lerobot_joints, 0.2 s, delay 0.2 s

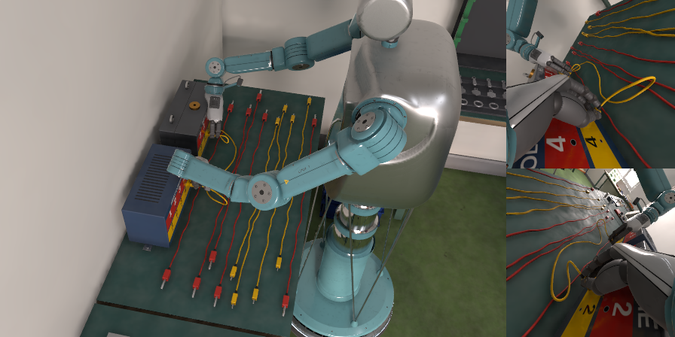R joints 50 16 -37 43 74 -77 -97, 524 -165 828, 8 1 -100, -16 99 0, 4, tips 17 41 123, 24 59 126, 7 60 128. L joints 48 10 -41 49 70 -69 -89, 523 79 826, 15 -2 -99, 16 99 1, 4, tips 17 -39 124, 27 -57 125, 7 -59 126. Torso joints 384. Base. Camera 181 1093 2048, 11 -67 -73, -98 -19 3
{"right_j1.pos": 49.9, "right_j2.pos": 15.7, "right_j3.pos": -37.0, "right_j4.pos": 43.4, "right_j5.pos": 73.9, "right_j6.pos": -76.9, "right_j7.pos": -96.8, "right_grip.pos": 4, "right_thumb_x.pos": 16.9, "right_thumb_y.pos": 40.6, "right_thumb_z.pos": 123.5, "right_index_x.pos": 23.8, "right_index_y.pos": 59.3, "right_index_z.pos": 126.4, "right_middle_x.pos": 6.6, "right_middle_y.pos": 60.1, "right_middle_z.pos": 127.5, "left_j1.pos": 48.0, "left_j2.pos": 9.8, "left_j3.pos": -41.4, "left_j4.pos": 49.2, "left_j5.pos": 70.0, "left_j6.pos": -69.0, "left_j7.pos": -89.0, "left_grip.pos": 4, "left_thumb_x.pos": 17.5, "left_thumb_y.pos": -38.5, "left_thumb_z.pos": 123.7, "left_index_x.pos": 27.1, "left_index_y.pos": -57.1, "left_index_z.pos": 125.4, "left_middle_x.pos": 6.5, "left_middle_y.pos": -58.6, "left_middle_z.pos": 126.4, "t1.pos": 384.0, "forward.pos": 0.0, "left.pos": 0.0, "turn_left.pos": 0.0}

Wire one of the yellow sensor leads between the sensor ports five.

{"right_j1.pos": 51.6, "right_j2.pos": 14.3, "right_j3.pos": -36.8, "right_j4.pos": 38.6, "right_j5.pos": 74.4, "right_j6.pos": -77.1, "right_j7.pos": -99.2, "right_grip.pos": 6, "right_thumb_x.pos": 15.2, "right_thumb_y.pos": 32.2, "right_thumb_z.pos": 124.7, "right_index_x.pos": 24.1, "right_index_y.pos": 62.3, "right_index_z.pos": 125.3, "right_middle_x.pos": 6.7, "right_middle_y.pos": 63.1, "right_middle_z.pos": 125.5, "left_j1.pos": 48.4, "left_j2.pos": 9.5, "left_j3.pos": -41.4, "left_j4.pos": 48.1, "left_j5.pos": 70.1, "left_j6.pos": -68.9, "left_j7.pos": -89.6, "left_grip.pos": 6, "left_thumb_x.pos": 15.0, "left_thumb_y.pos": -31.5, "left_thumb_z.pos": 123.8, "left_index_x.pos": 24.8, "left_index_y.pos": -62.4, "left_index_z.pos": 124.5, "left_middle_x.pos": 5.7, "left_middle_y.pos": -62.4, "left_middle_z.pos": 124.3, "t1.pos": 383.8, "forward.pos": -0.1, "left.pos": 0.0, "turn_left.pos": 0.0}
